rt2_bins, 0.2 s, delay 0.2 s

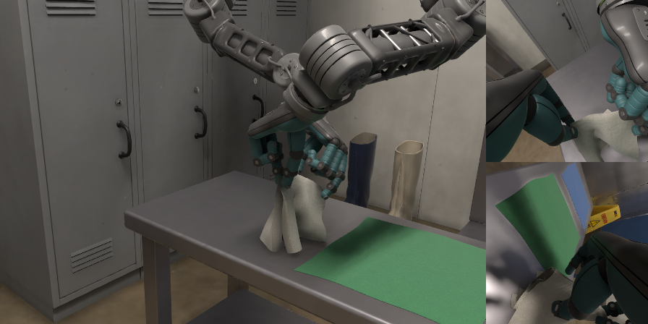R 465 275 535, 56 -1 -83, 1 100 0, 29, tips 15 16 124, 15 77 125, 7 44 74, -10 40 66. L 547 265 572, -8 0 -100, 4 100 0, 0, tips 15 -34 125, 17 -48 125, 6 -45 63, -10 -43 56. Camera 1155 685 831, -74 -60 -30, -64 77 2

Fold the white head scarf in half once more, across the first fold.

0 128 128 128 128 128 128 190 128 132 128 128 124 128 128 128 128 128 128 128 128 128 128 128 128 128 255 128 128 128 128 128 128 128 128 128 128 128 128
